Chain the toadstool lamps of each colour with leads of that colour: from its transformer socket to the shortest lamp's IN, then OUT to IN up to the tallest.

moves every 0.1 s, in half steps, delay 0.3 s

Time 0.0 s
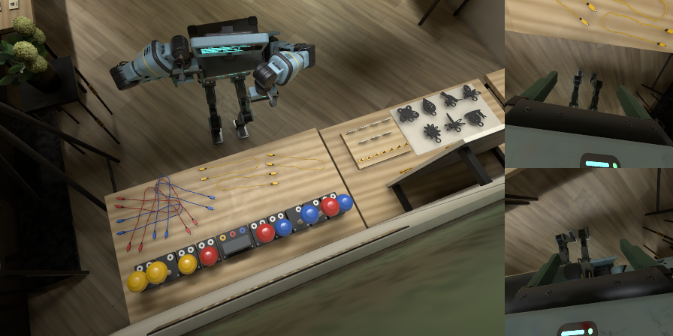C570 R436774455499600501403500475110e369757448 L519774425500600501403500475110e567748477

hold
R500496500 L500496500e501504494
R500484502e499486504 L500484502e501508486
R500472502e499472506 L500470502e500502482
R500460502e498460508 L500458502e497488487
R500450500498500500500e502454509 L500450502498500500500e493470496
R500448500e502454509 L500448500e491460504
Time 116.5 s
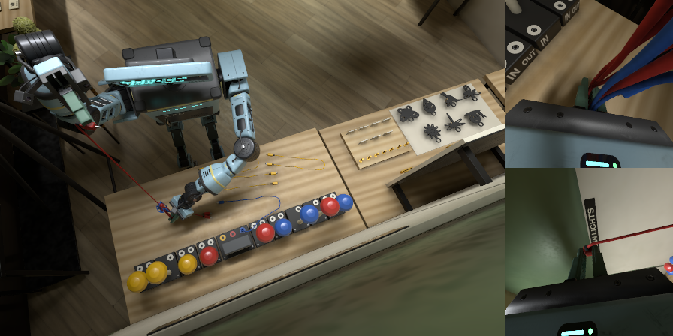C570 R424628316560507421492600503013e369699362 L415842306445570454436500577005e504772370

L500500500500500500500
hold
hold
hold
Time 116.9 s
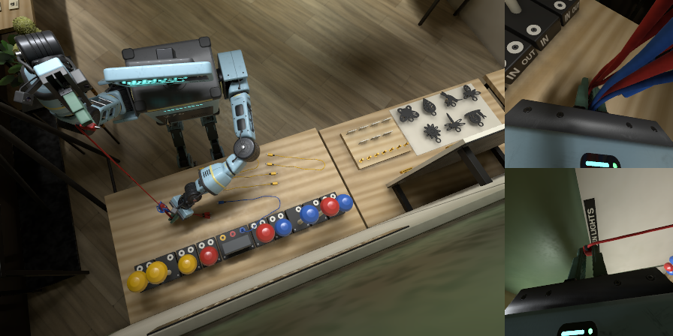C570 R424629316560507421492600503013e369699362 L415842306445570454436500577005e504772370

L501508502500500498540
L501508502500500498540
L500506500500500500540
L498498500500500502528
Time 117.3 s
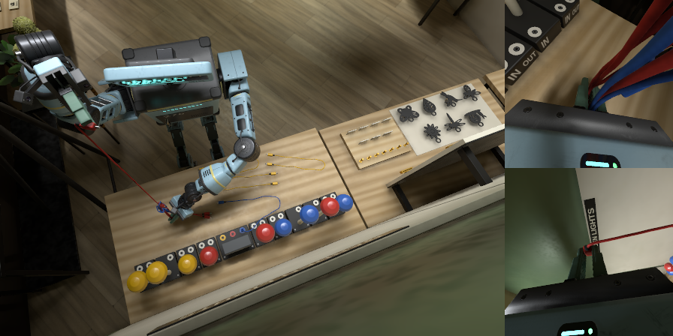C570 R424628316560507421492600503013e369699362 L415841306445569454436500577005e504772370

hold
hold
L500500500500500500519
L508498508500500498500
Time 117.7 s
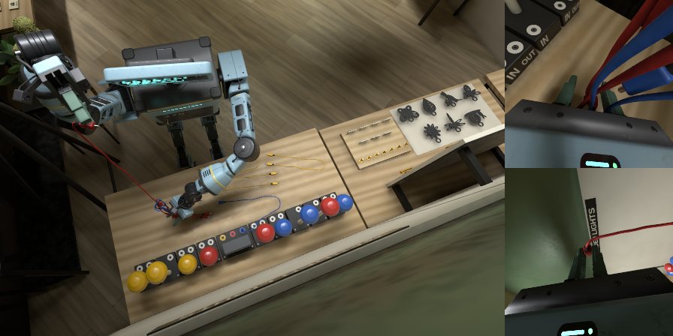C570 R424628316560506421492600502013e369699362 L415842306445570454436500577051e504772370

L521496517
L536478529
L553454544500500502500
L560430549497500505500e594464529
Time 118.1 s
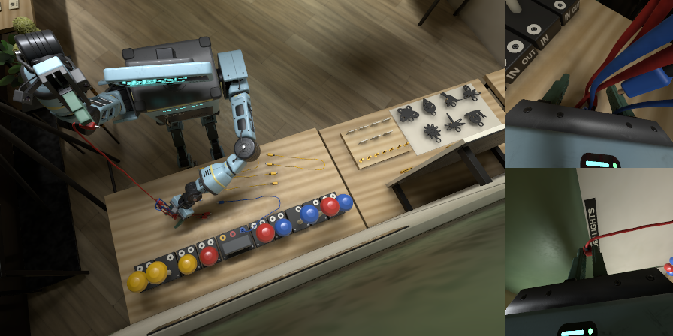C570 R424628316560507421492600502013e369699362 L416842307445570454436500577070e505772371

L556418550496500507500e591458534
L548406547494500507500e578452535
L543402543495502505500
L536396538495502505500
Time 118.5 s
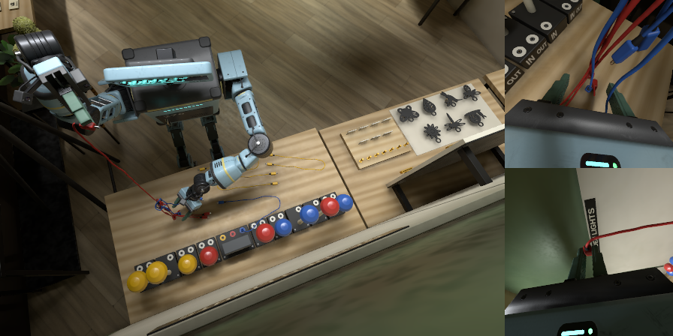C570 R424628316560507421492600502013e369699362 L426832315444569453436500577070e521768375

L529394534496500507500
L523398526496500507500e539438534
L514410520497502505500
L505432514497502505500
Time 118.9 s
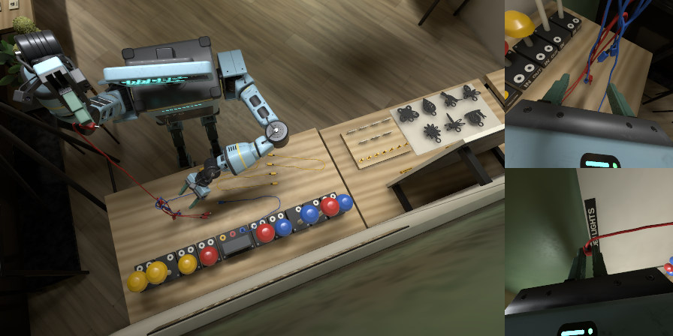C570 R424628316560507421492600502013e369699362 L436811325441564450436501577070e537756383

L502456507497500503500
L501478502
hold
hold
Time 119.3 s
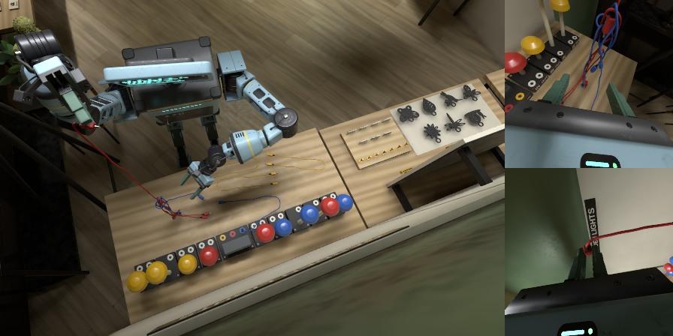C570 R424628316560507421492600502013e369699362 L440791329438560449436500577070e543745389

L500500500
hold
hold
hold
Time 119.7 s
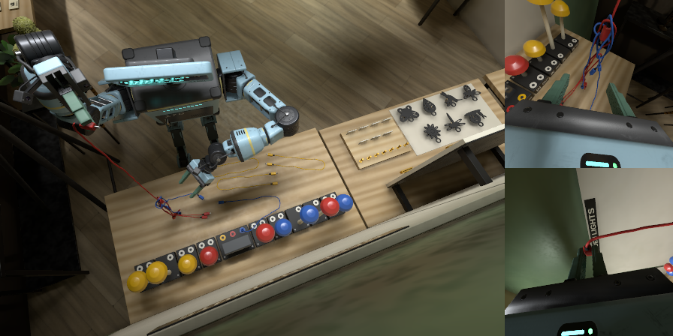C570 R424628316560507421492600502013e369699362 L440788329438559448436500577070e543744390

L492514492500500502465
L479532483
L462556468498500501500
L446576452497500503500
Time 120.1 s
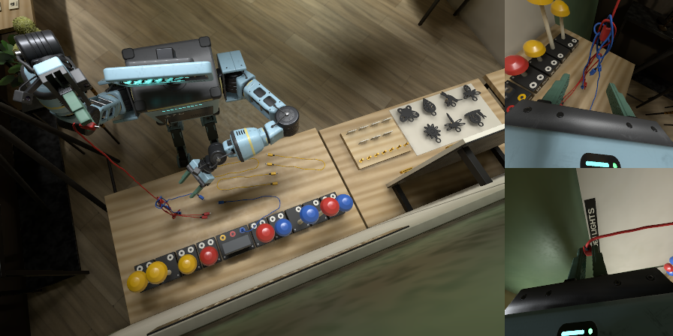C570 R424628316560507421492600502013e369699362 L440789329438559448436500577070e543744390

L434584441497500503500e432570451
L427580437497500503500e419564452
L424560439e415548459
L430540442498500501500e416532465
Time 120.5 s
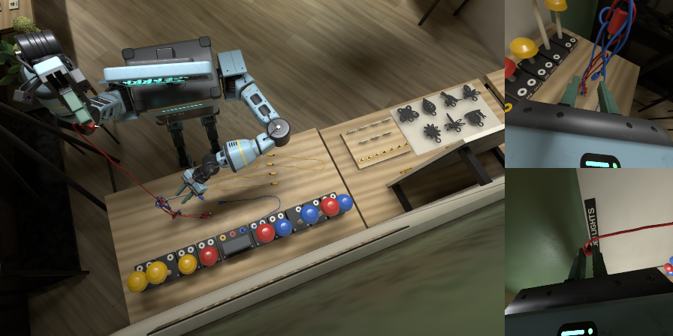C570 R424628316560507421492600502013e369699362 L430803321437557448436499577035e536755383

L447518456e434512476
L467510474500498500465e458504486
L487498487
hold
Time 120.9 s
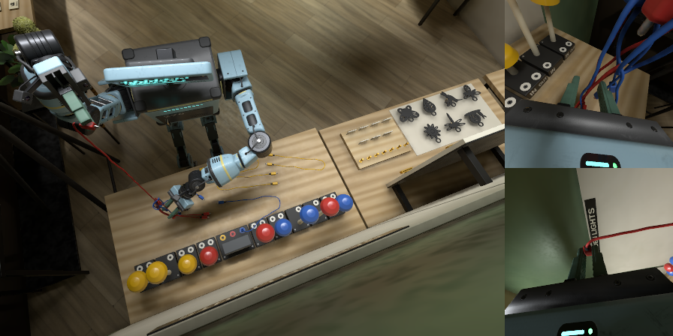C570 R424628316560507421492600502013e369699363 L414814308435555447436500577035e518765373

hold
hold
hold
hold
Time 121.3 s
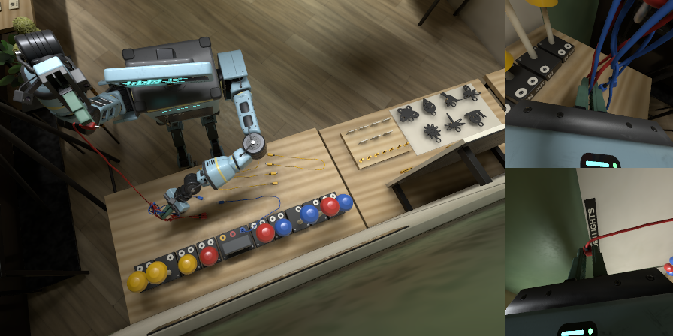C570 R424628316560507421492600502013e370699363 L411815305436555446436500577004e512765371

hold
hold
hold
hold
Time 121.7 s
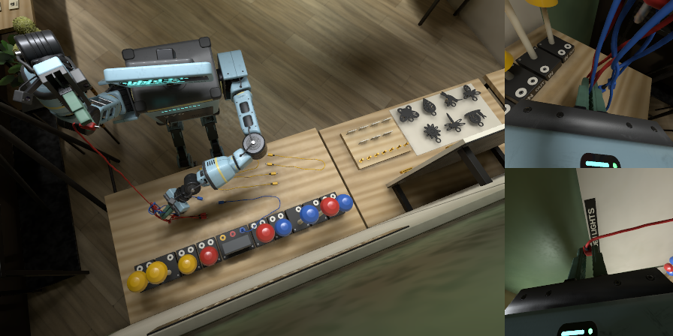C570 R424628316560507421492600502013e370699363 L411815305436555446436500577004e512765371

hold
hold
L500502500
L500506500
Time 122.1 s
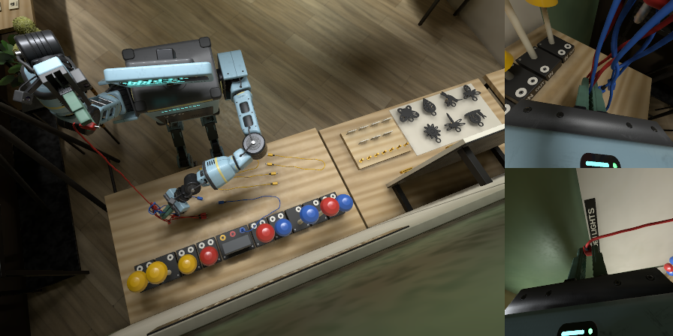C570 R424628316560507421492600502013e370699363 L411815306436555446436500577004e512765371

L500510500
L500512500
L500512500
L500512500502500499500
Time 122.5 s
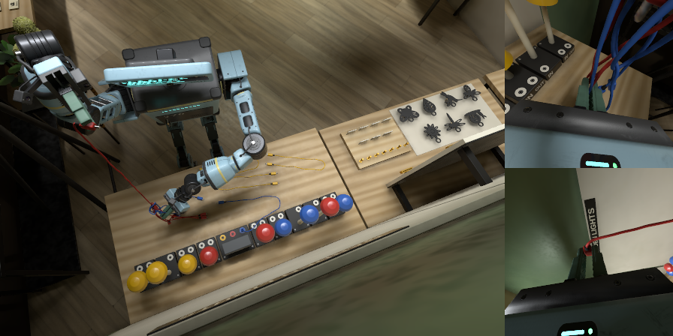C570 R424628316560507421492600502013e370699363 L412815306436555446436500577004e512766371

L500514500
L500514498
L500514500
L500514500500500498500
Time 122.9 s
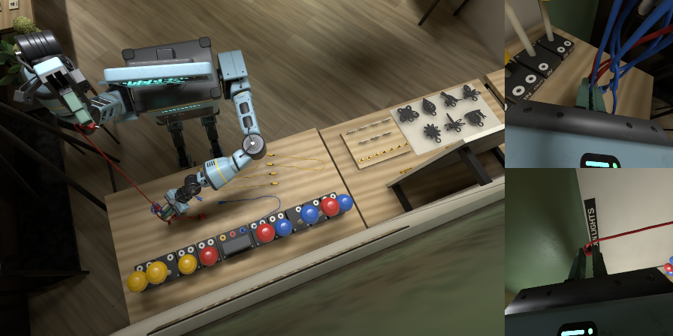C570 R424628316560507421492600503013e370699362 L411818306436556447436500577004e512767371

L500514500
L502516500
L502516500
L502516500502500499500
